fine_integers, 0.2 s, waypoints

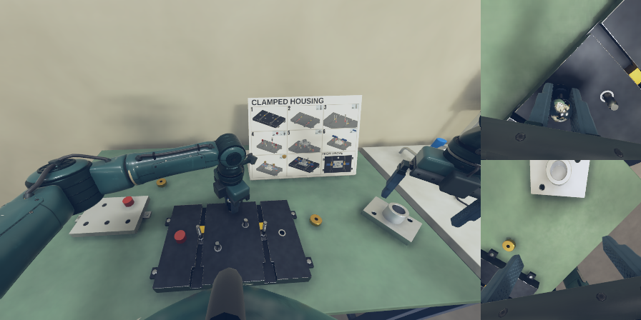R 322 -397 187, 1 0 -100, -63 -78 -1, 110. L 442 3 51, 0 1 -100, -86 -51 -1, 24. Base. Head -3 40. Camera 114 -5 503, 77 -4 -64, -6 -100 0
32189,-39743,18689,-29549,10483,-102,11000,44173,284,5075,-27164,15562,34,2361,0,0,0,-570,6961

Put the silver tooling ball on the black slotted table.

32181,-39742,18695,-29549,10481,-104,11000,44123,287,4571,-27164,15561,45,31,-27,15,0,-570,6960
